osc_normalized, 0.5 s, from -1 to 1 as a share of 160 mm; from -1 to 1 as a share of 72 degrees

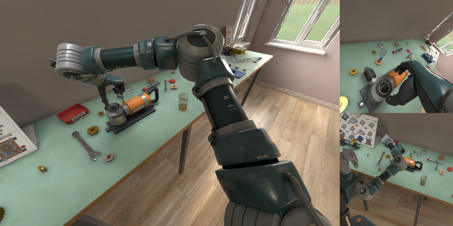R 631 -53 1026, 8 2 -100, 67 -74 4, 72, tips 15 3 125, 24 90 126, 6 90 125, -10 40 66, -21 39 59. Base. Head -30 42. Camera 127 -43 1335, 64 -37 -67, -50 -87 0

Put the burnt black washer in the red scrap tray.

[0.025, 0.068, -0.110, -0.009, 0.027, 0.023, -0.45, 0.001, -0.022, 0.001, -0.001, 0.005, 0.000, 0.000, 0.006, 0.004, 0.000, 0.000, 0.000, -0.001, -0.001, 0.007, 0.000, 0.000, 0.000, 0.000, 0.000]
